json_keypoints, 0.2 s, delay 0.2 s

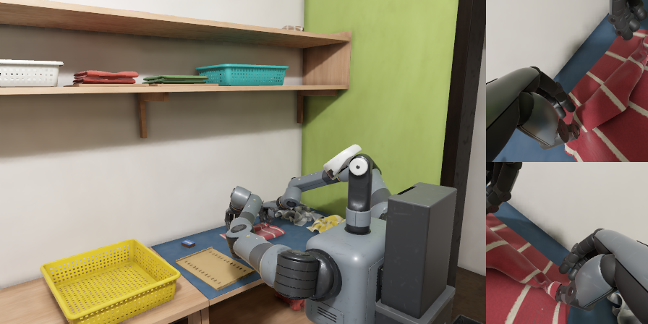R 697 -324 46, 31 -3 -95, 95 -8 31, 18, tips 17 30 124, 25 64 124, 6 64 124, -14 64 121. L 723 -157 46, 4 1 -100, -90 43 -3, 19, tips 17 -29 124, 25 -64 125, 6 -64 124, -14 -64 121. Base. Camera -389 834 663, 72 -67 -20, -69 -73 -2
{"right": {"points": [660.0, -320.5, 160.1, 678.8, -322.4, 40.1, 714.9, -325.4, 51.8], "thumb": [17.0, 29.6, 123.6], "index": [25.1, 64.2, 124.3], "middle": [5.6, 64.1, 124.4], "ring": [-14.1, 64.4, 121.2]}, "left": {"points": [718.6, -157.9, 165.5, 705.9, -149.1, 45.0, 740.8, -165.5, 46.3], "thumb": [16.7, -28.9, 123.6], "index": [25.0, -63.9, 125.0], "middle": [5.6, -64.2, 124.2], "ring": [-14.1, -64.1, 121.1]}, "base": [0.0, 0.0, 0.000]}

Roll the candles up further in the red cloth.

{"right": {"points": [656.7, -323.3, 154.0, 695.3, -325.1, 38.8, 728.8, -327.5, 56.3], "thumb": [16.9, 29.8, 123.6], "index": [24.6, 64.3, 124.2], "middle": [5.6, 64.9, 124.6], "ring": [-14.5, 64.4, 121.2]}, "left": {"points": [723.8, -158.7, 165.1, 724.9, -151.6, 43.8, 759.3, -168.0, 49.2], "thumb": [16.8, -29.4, 123.1], "index": [25.4, -64.6, 124.8], "middle": [5.6, -63.9, 124.2], "ring": [-14.2, -63.8, 120.9]}}
